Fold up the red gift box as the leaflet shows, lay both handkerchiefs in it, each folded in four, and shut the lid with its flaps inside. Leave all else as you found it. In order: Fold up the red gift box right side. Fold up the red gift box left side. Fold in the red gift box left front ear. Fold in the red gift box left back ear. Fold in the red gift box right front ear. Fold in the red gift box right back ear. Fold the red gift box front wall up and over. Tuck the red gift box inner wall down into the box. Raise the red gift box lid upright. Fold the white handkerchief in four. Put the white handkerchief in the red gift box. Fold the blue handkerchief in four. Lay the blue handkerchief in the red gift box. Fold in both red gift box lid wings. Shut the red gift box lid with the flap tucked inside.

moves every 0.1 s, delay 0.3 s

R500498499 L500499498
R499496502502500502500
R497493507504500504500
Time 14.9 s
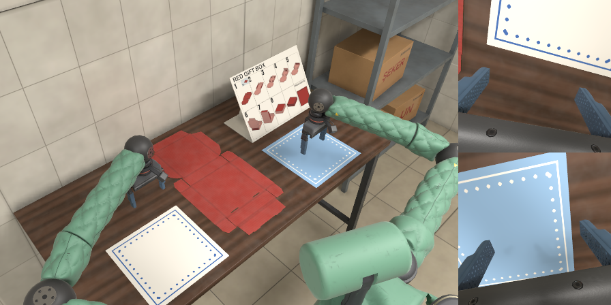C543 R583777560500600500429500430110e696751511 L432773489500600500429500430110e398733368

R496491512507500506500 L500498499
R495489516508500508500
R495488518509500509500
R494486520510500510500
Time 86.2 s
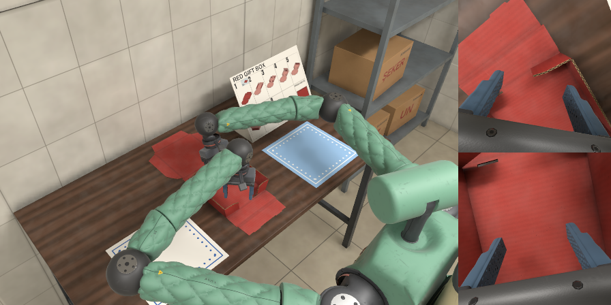C543 R494793534526593473426500433078e604743578 L510784498500600500401500512074e440740395

R501514500 L522504496500517502497
R501507500 L522504496500516502500
R502506499 L521505496501516501497
L520507497501515501500
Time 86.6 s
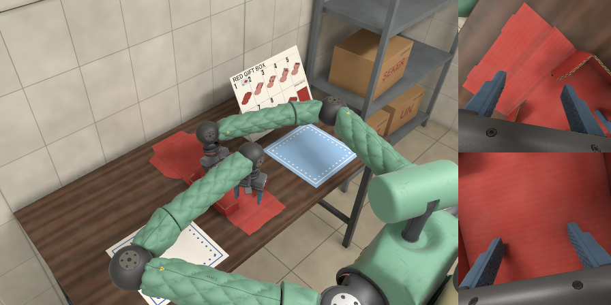C543 R494803534525593473426500432081e604748579 L519785496498600502406497535068e440740398

L517508497500515501497
L514508497500515501500e502505508
L512509496501515501500
L510510496501513501500
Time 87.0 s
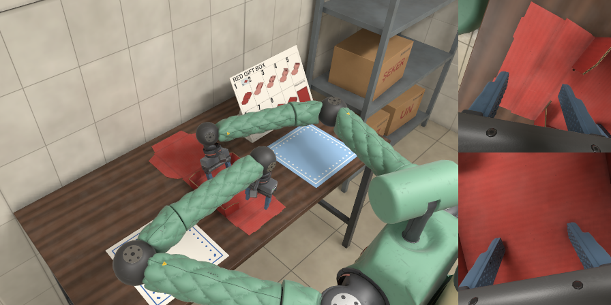C543 R494804534525593473426500432081e604749579 L527788495496600504417495555062e441742403

L508513496500511501500
L506522497500507501500
L504530497500503500497
L503527498500500500497
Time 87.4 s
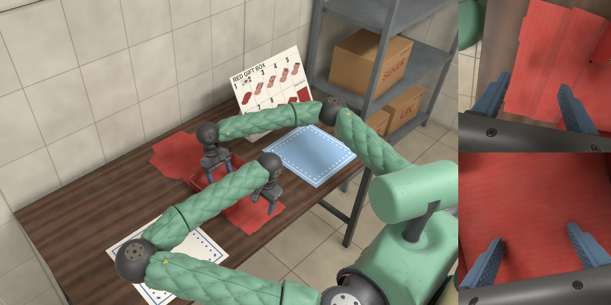C543 R494804534525593473426500432081e603749579 L531792493496600505429493570062e442744406

L502518499
L501507500
hold
L501499499
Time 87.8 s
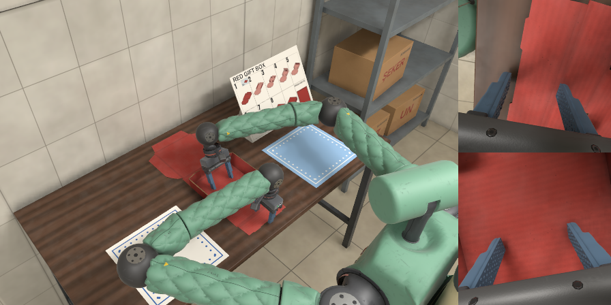C543 R494804534525593473426500432081e604749579 L533803492495600505432493573059e442750406

hold
L501499500
hold
hold
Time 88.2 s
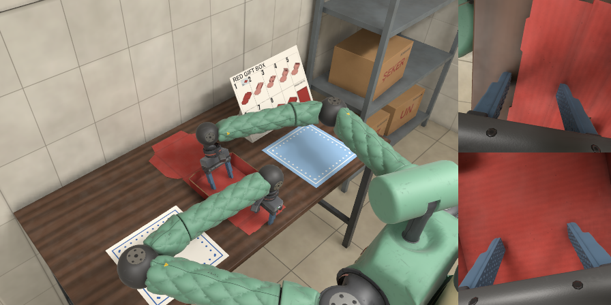C543 R494804534525593473426500432081e603749579 L533805492495600505432493573059e442751406

R502507500 L499500502
L498500504
L496500505
L496500505
L497500504
L498500503
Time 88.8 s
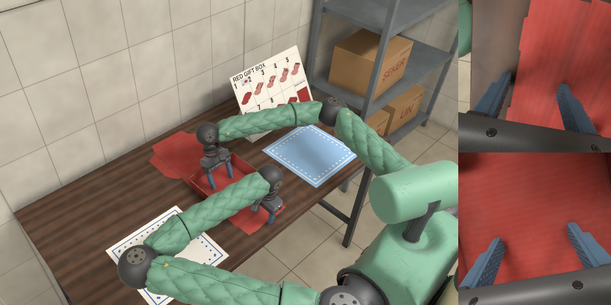C543 R494804534525593473426500432081e603749579 L532805493496600505432493573059e442752406

L498499503
R502508499 L498498503501500501500
L498496503
L498495503
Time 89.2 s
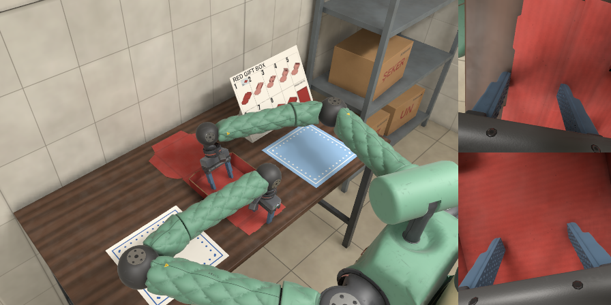C543 R494804534525593473426500432081e603749579 L531805494496600504432494574061e442752406

L498493503
L498492503
L497491504
L497491504
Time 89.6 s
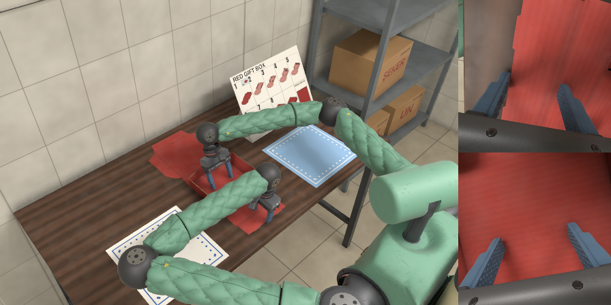C543 R494804535525593473426500432081e603749579 L531804494496600504433494574061e442752406

L496491505
L496491505e499494498
L496491506
L495491506
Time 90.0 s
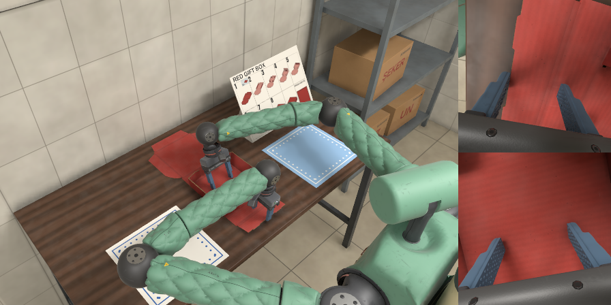C543 R494804535525593473426500432081e603749579 L530801495496600504433494574061e442750406

L495491507
L494492507
L494493507
L494494507
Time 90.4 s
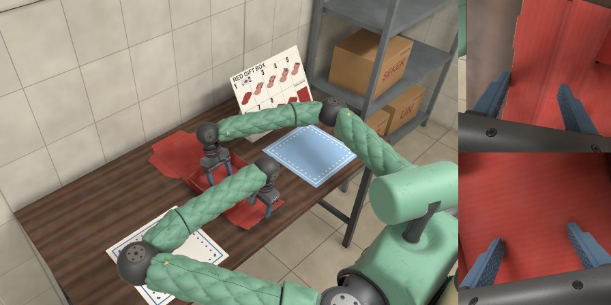C543 R494804535525593473426500432081e603749579 L529798496496600504433495574061e442747406

L494495507
L494496507
L495498506
hold
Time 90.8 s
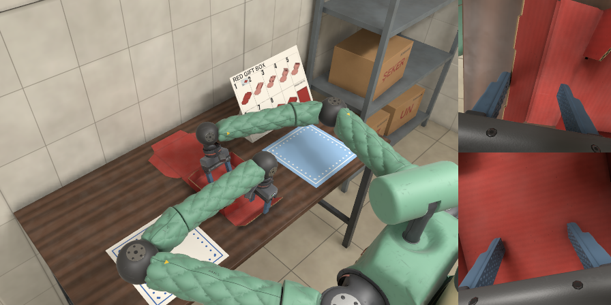C543 R494804535525593473427500432081e603749579 L528795498496600504433495574061e442746407

hold
hold
L496499504503500503500
L493497507505500504500
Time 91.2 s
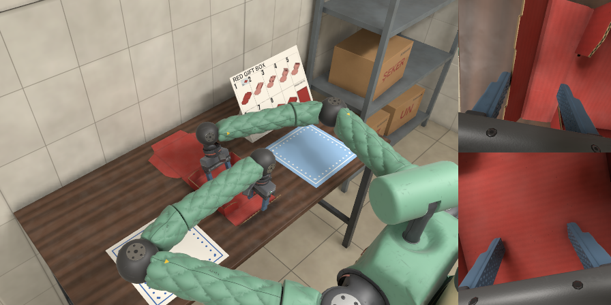C543 R494804535525593473427500432081e603749579 L526793499496600504433495574061e442745407

L491497510505500504500
L490499511505500505500
L490502511505500505500
L490504511505500505500
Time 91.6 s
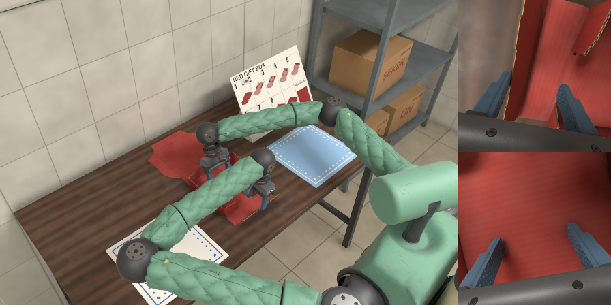C543 R494804535525593473427500432081e603749579 L525792500495600506433492574060e442744406

L490506512
L490509511
L491511510
L493512508501499501503
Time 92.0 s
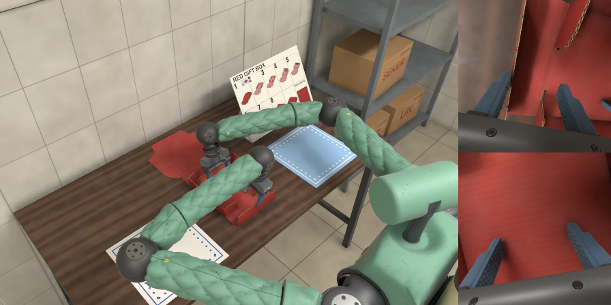C543 R494804535525593473427500432081e603749579 L522791504490599511434485573059e442743407

L494513506501499500503
L495514505500500500500
L496509505499500499500
L498507504
